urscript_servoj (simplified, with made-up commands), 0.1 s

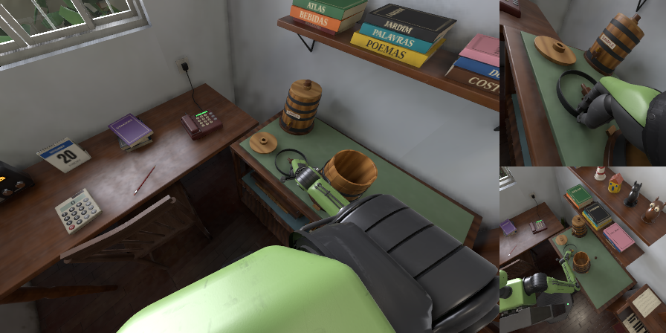R joints -18 34 108 -58 53, 402 -379 811, 8 -4 -100, 84 -54 9, 0, tips 14 41 124, 24 50 126, 6 52 125, -10 41 58. Torso joints 770. Base. Camera 114 -29 1512, 50 -22 -84, -41 -91 0
servoj([-0.3160, 0.5939, 1.8822, -1.0040, 0.9264])
rq_move(255)
set_thumb([0.014, 0.041, 0.124])
set_index([0.024, 0.050, 0.126])
set_middle([0.006, 0.052, 0.125])
set_ring([-0.010, 0.041, 0.058])
set_torso([0.770])
set_base([0.000, 0.000, 0.0000])

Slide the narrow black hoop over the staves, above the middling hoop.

servoj([-0.3138, 0.5896, 1.8810, -1.0051, 0.9216])
set_thumb([0.022, 0.081, 0.099])
set_index([0.017, 0.028, 0.114])
set_middle([0.005, 0.033, 0.112])
set_ring([-0.010, 0.042, 0.057])
set_torso([0.775])
set_base([0.000, 0.000, -0.0003])
